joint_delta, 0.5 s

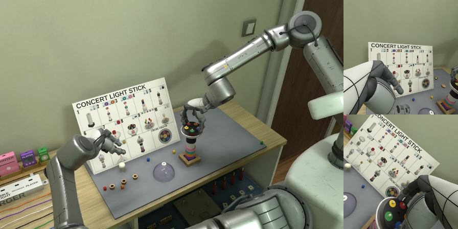R joints 122 39 -114 101 -100 48 -92, 606 -2 194, -1 1 -100, 99 11 0, 60, tips 12 13 134, 26 87 135, 7 90 135, -11 47 60. L joints 36 81 -32 91 -55 50 -172, 609 322 246, -11 -69 -71, -99 16 0, 13, tips 15 -30 134, 16 -71 135, 7 -47 80, -11 -43 71. Torso joints 646. Base. Camera -137 686 986, 64 -50 -59, -60 -80 3

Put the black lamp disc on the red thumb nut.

R498497499502493499508485t500508499i500496499m500496499r500499500 L500500500500500500500499t500500500i500501500m500500500r500500500 B500500500
